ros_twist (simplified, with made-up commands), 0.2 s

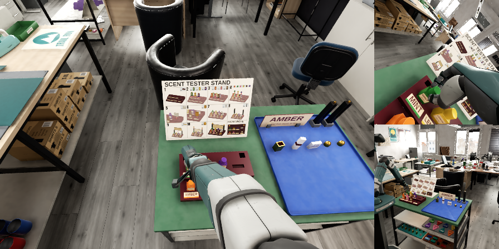R -33 558 110, 5 8 -100, -22 97 6, 17, tips 13 30 123, 21 61 125, 3 63 125. Base. Head 87 53. Camera -56 248 776, 3 61 -80, 100 -5 0

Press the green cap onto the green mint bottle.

twist: {linear: {x: 0.000, y: 0.007, z: 0.102}, angular: {x: 0.00, y: 0.00, z: 0.00}}
gripper: {position: 0.037}
thumb: {thumb_x: 0.004, thumb_y: -0.036, thumb_z: 0.000}
index: {index_x: -0.001, index_y: 0.050, index_z: 0.005}
middle: {middle_x: 0.006, middle_y: 0.047, middle_z: 0.000}
cmd_vel: {linear: {x: 0.000, y: 0.000}, angular: {z: 0.00}}
head: {pan: 0.00, tilt: 0.00}
